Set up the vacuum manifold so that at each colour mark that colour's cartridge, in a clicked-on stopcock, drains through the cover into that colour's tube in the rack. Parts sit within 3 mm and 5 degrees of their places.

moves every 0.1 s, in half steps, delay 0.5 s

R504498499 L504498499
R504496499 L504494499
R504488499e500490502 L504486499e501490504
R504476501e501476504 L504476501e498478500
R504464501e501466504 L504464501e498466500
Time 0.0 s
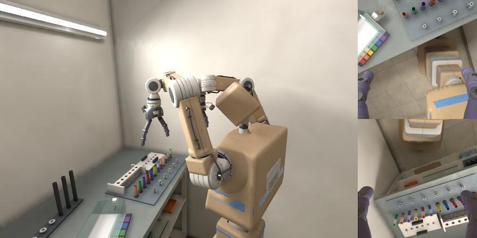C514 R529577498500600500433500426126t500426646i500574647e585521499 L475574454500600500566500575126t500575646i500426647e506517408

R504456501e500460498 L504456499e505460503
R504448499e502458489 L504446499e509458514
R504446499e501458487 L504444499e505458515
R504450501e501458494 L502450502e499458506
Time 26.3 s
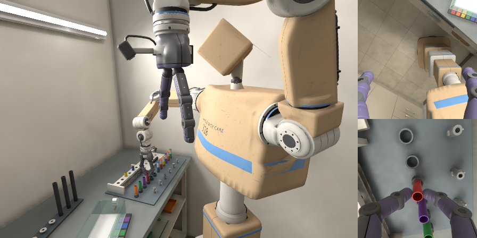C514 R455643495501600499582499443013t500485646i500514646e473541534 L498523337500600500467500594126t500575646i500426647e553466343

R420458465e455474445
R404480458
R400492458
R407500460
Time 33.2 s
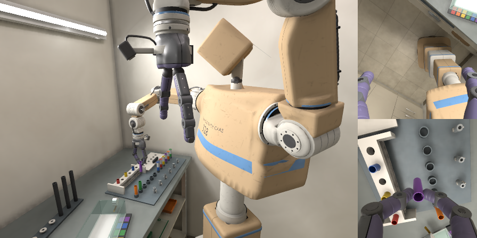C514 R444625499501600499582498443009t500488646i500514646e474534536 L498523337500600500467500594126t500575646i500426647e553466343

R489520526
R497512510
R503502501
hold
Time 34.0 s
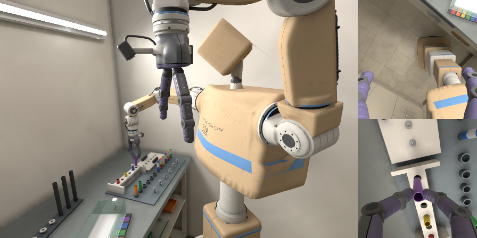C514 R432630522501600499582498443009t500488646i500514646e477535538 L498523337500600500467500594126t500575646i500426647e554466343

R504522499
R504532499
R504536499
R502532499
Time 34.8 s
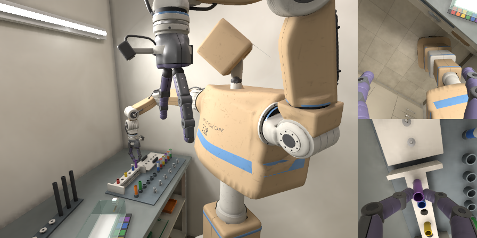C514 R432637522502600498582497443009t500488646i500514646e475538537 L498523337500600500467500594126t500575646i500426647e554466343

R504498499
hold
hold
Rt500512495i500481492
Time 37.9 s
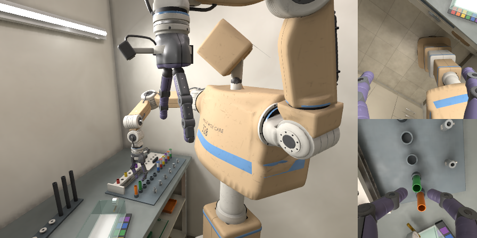C514 R448637475501600499582498443028t500477646i500522647e462540519 L498523337500600500467500594126t500575646i500426647e553466344

Rt500504500i500495500
Rt500504500i500495500
Rt500503499i500494498
R504494499t500509496i500485493
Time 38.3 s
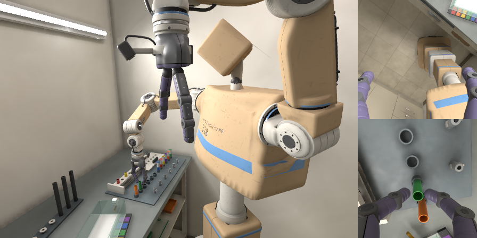C514 R447644475501600499582498443017t500483646i500517647e462543517 L498523337500600500467500594126t500575646i500426647e553466344

R504482499t500514493i500477488
R502464499t500515492i500477488
R498438505t500516493i500477489
R491422516e507454519
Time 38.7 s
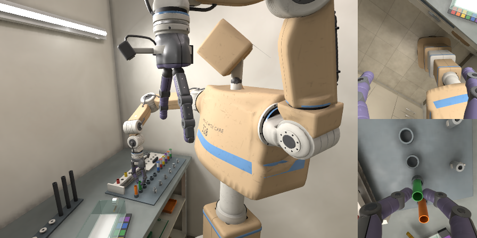C514 R447643475501600499582498443012t500485646i500514647e462543518 L498523337500600500467500594126t500575646i500426647e553466344

R474430538e515456526
R458450562
R448472576
R443488583
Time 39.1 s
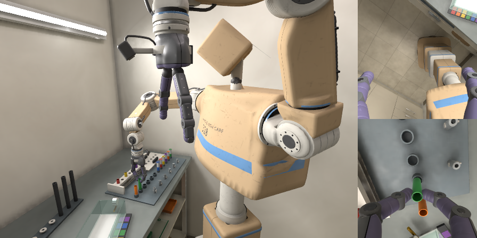C514 R447636476501600499582499443009t500486645i500513646e463540520 L498523337500600500467500594126t500575646i500426647e553466344

R446502582
R451510573
R467516552
R481520529
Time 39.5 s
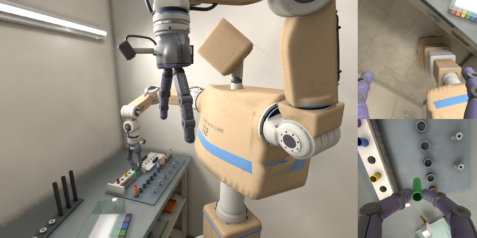C514 R440625485501600499582498443009t500486645i500513646e466533525 L498523337500600500467500594126t500575646i500426647e553466343

R494514511
R501502502
hold
hold
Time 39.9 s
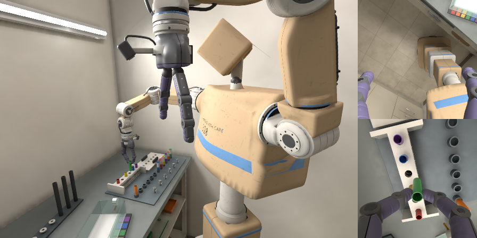C514 R427627503502600498582497443009t500486645i500513646e468534528 L498523337500600500467500594126t500575646i500426647e554466343

hold
hold
R503500497
R505506496
R504514499
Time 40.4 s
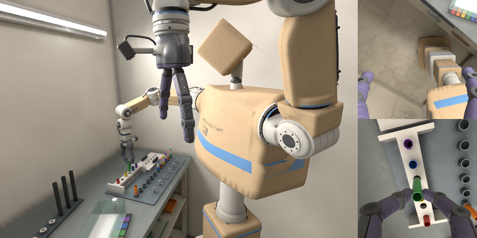C514 R426630505502600499582498443009t500486645i500513646e468535528 L498523337500600500467500594126t500575646i500426647e554466343

R504522499
R504532499
R504538499
R502532499501500502500
R502524499
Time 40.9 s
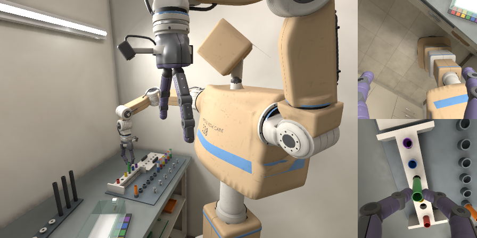C514 R426632504501600499582498443009t500486645i500513646e467536527 L498523337500600500467500594126t500575646i500426647e554466343

R504516500
R504508499
R504502499
hold
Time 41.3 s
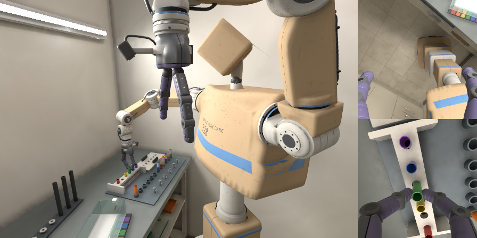C514 R426640504501600499582498443009t500486645i500513646e466540525 L498523337500600500467500594126t500575646i500426647e554466343

hold
R504494499t500512495i500482492
Rt500504499i500494498
Rt500499500i500501500
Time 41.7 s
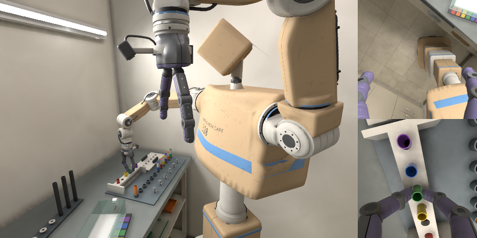C514 R426643504501600499582499443009t500486645i500513646e466542525 L498523337500600500467500594126t500575646i500426647e554466343

R502492499t500497500i500503500
R502480499t500495500i500505500
R505466496t500492500i500508500e498476501
R508446488t500495500e500466504
R514432475i500504500e503470507
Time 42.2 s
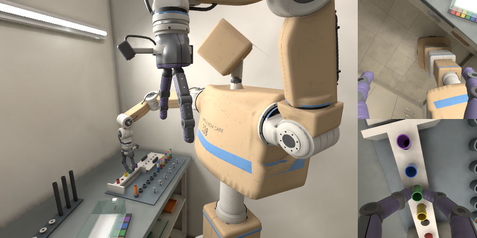C514 R426643504501600499582499443012t500485646i500514647e466542525 L498523337500600500467500594126t500575646i500426647e554466343

R525442449e500478496
R535460426
R540480415
R542490406
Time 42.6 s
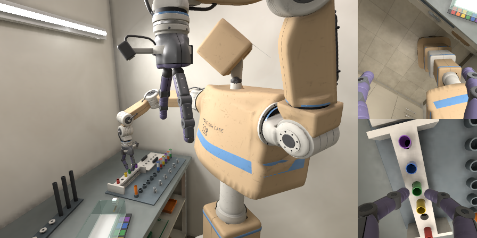C514 R427636504501600499582499443026t500478646i500521647e467537526 L498523337500600500467500594126t500575646i500426647e554466343

R543498408
R543504408
R537520421
R532534434
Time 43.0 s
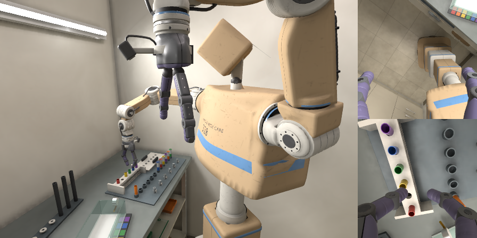C514 R432627492500600499582499443028t500478646i500522647e467534526 L498523337500600500467500594126t500575646i500426647e554466343

R522538457
R510532481e494516481
R505518496e496506491
Le497502503
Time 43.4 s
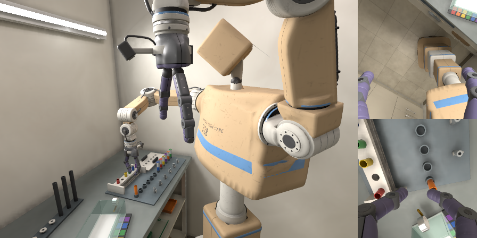C514 R441629471501600500582500443028t500478646i500522647e460536515 L498523337500600500467500594126t500575646i500426647e553466344

hold
R502496499
hold
hold
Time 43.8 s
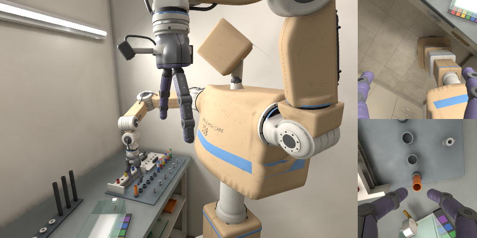C514 R444636465501600500582499443028t500478646i500522647e458540509 L498523337500600500467500594126t500575646i500426647e553466344

R500512500
R500526500t500505500i500495500
R503530501
R503524501t500505500i500495500
R503512501t500505500i500495500
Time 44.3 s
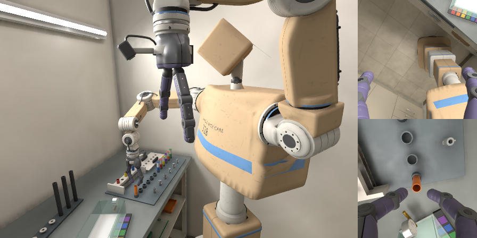C514 R444637465501600500582499443028t500478646i500522647e458540509 L498523337500600500467500594126t500575646i500426647e554466343

R502502499t500504500i500495500
Rt500505500i500495500
Rt500502499i500496498
Rt500508496i500487494
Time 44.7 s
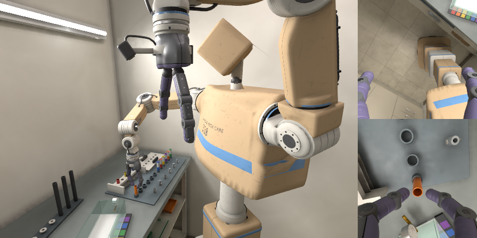C514 R444642465501600500582499443021t500481646i500519647e458543508 L498523337500600500467500594126t500575646i500426647e554466343

R504496499t500513494i500479490
R504484499t500516493i500477489
R502466499
R499444503
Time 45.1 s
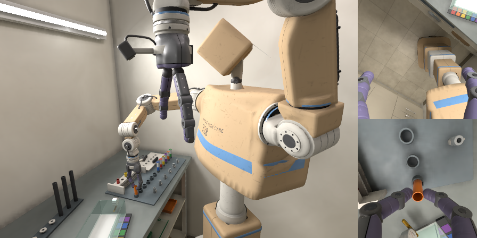C514 R444644465501600500582499443012t500486646i500515647e458544508 L498523337500600500467500594126t500575646i500426647e554466343

R491432510
R472436528
R453450549
R440470560
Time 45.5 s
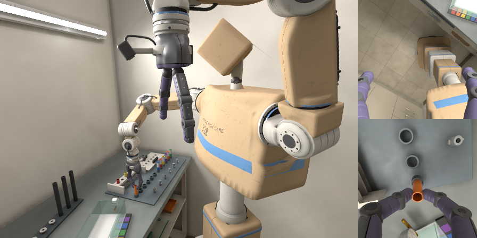C514 R444642465501600499582499443010t500487645i500513646e458542509 L498523337500600500467500594126t500575646i500426647e554466343

R436488562
R440500560
R444504554
R462508539
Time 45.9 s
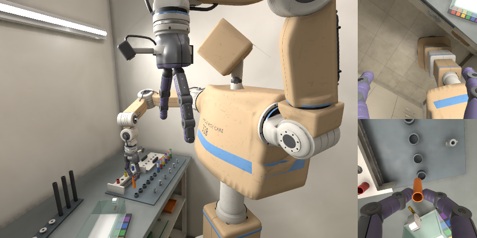C514 R439629470501600499582499443010t500487645i500513646e460535514 L499523337500600500467500594126t500575646i500426647e554466343

R477512524
R493508509
R501500502
hold
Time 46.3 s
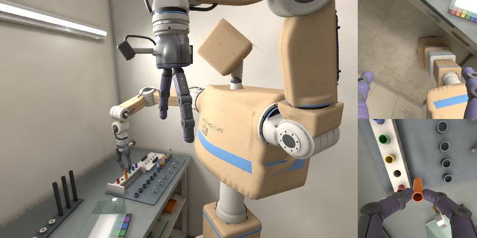C514 R425627483502600499582498443010t500487645i500513646e461535515 L498523337500600500467500594126t500575646i500426647e554466343

hold
R503500497501500502500
R504506499
R504514499501500502500
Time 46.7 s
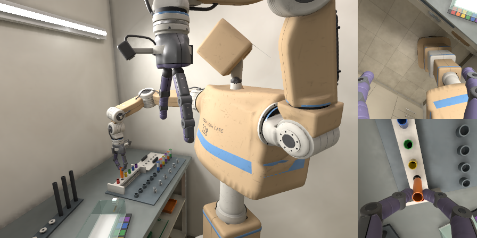C514 R420630488501600499582499443010t500487645i500513646e460536514 L498523337500600500467500594126t500575646i500426647e554466343

R504522500
R504532499
R504538499e493520483
R504532499e493514483
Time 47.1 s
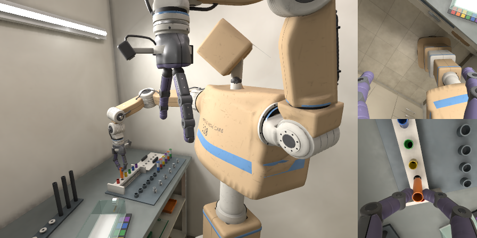C514 R420631488501600499582499443010t500487645i500513646e460536514 L498523337500600500467500594126t500575646i500426647e554466343

R504524499
R504516499
R504508500
R503502501
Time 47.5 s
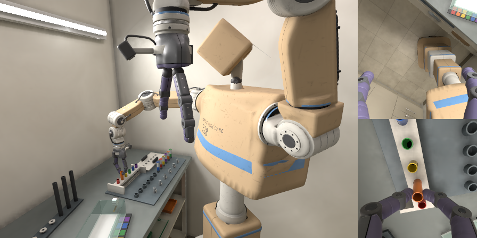C514 R420637488500600500582500443010t500487645i500513646e460539513 L498523337500600500467500594126t500575646i500426647e554466343

hold
hold
R504496499
Rt500511495i500483493
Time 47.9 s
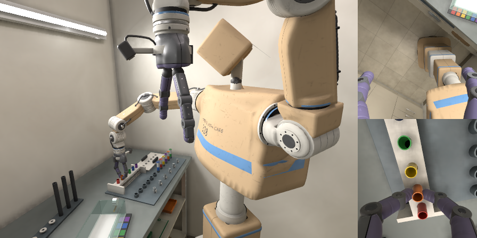C514 R420642488500600500582500443010t500487645i500513646e459542511 L498523337500600500467500594126t500575646i500426647e554466344

Rt500504498i500494498
R504494499t500499500i500501500
Rt500497500i500503500
R504492499t500499500i500500499
R504480499t500498500i500502500
R506462498500502500500t500495500i500504500
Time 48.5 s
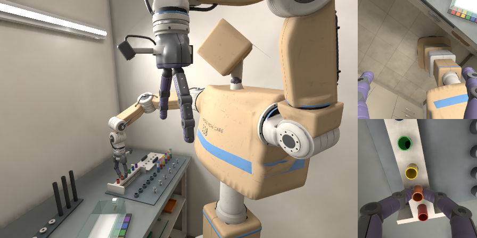C514 R420643488500600500582500443010t500487645i500514646e459542511 L498523337500600500467500594126t500575646i500426647e554466344

R513440495500510500500i500505500
R529426491500520500500t500496500i500504500
R554436483500528500500
R574458475499534498500
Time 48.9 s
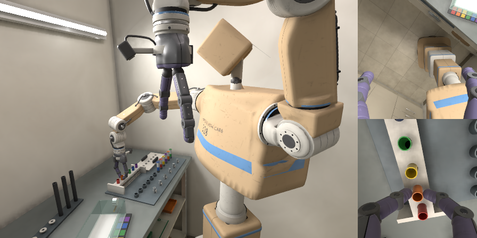C514 R420642488500600500582500443015t500484646i500516646e459542511 L498523337500600500467500594126t500575646i500426647e554466344

R580478473499536496500
R581490472499536498500
R580498473499536498500
R576498474499536496500
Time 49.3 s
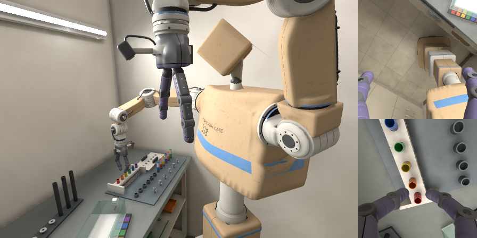C514 R426628486499600500573500432025t500479646i500520646e462535519 L498523337500600500467500594126t500575646i500426647e554466344

R576498474499538496500e501498502
R576502474497538499500e500490496
R576516474497536499500e493502492
R571534478499536498500
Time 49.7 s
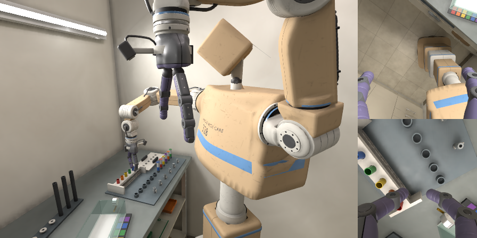C514 R440625481499600499556500417025t500479646i500521646e465535524 L498523337500600500467500594126t500575646i500426647e554466344

R554558483499534498500
R534572489499530498500
R521566494499520498500
R510544498498510501500
